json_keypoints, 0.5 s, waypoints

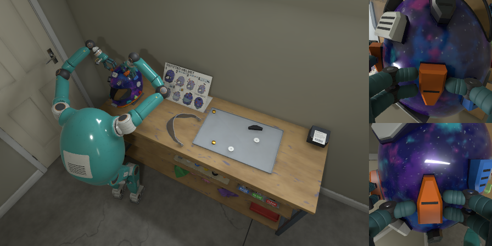R 533 -41 1108, 20 53 -83, -18 -81 -56, 31, tips 0 -26 129, 12 22 131, -12 22 131. L 562 80 1107, -6 -58 -81, 18 79 -59, 31, tips 0 26 129, 12 -22 130, -12 -22 130. Base. Camera -659 -861 2211, 59 19 -79, 25 -97 -5
{"right": {"points": [509.2, -104.6, 1206.9, 537.2, -20.5, 1122.0, 528.0, -62.2, 1093.3], "thumb": [0.0, -26.3, 128.9], "index": [11.5, 22.3, 131.1], "middle": [-11.5, 22.4, 130.9]}, "left": {"points": [569.0, 150.3, 1204.5, 566.2, 100.3, 1092.5, 556.8, 59.9, 1122.4], "thumb": [0.0, 26.1, 128.6], "index": [11.5, -22.1, 130.0], "middle": [-11.5, -22.2, 130.1]}, "base": [0.0, 0.0, 0.000]}

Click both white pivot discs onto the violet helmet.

{"right": {"points": [508.8, -115.8, 1218.9, 536.8, -32.1, 1133.4, 527.3, -74.7, 1104.7], "thumb": [0.0, -25.3, 128.9], "index": [11.5, 24.3, 131.1], "middle": [-11.5, 23.8, 130.6]}, "left": {"points": [568.6, 159.2, 1217.1, 565.9, 109.9, 1104.6, 556.2, 68.3, 1135.4], "thumb": [0.0, 25.5, 129.3], "index": [11.5, -24.3, 130.9], "middle": [-11.5, -24.2, 130.1]}, "base": [0.1, 0.0, 0.000]}
